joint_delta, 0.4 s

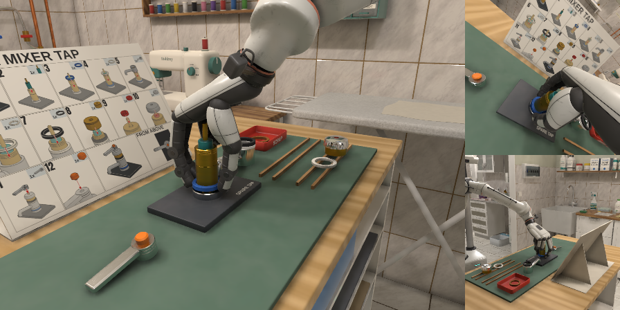R joints -36 15 100 -34 39 29, 603 356 52, -1 -1 -100, 97 24 -1, 44, tips 22 33 177, 34 99 178, 9 98 178, -14 61 79, -31 59 72. Torso joints 367. Camera 182 697 296, 68 -65 -35, -69 -72 -2

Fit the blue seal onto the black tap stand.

R500501506497491509505t500497500i500503500m500502500r500500500l501500500
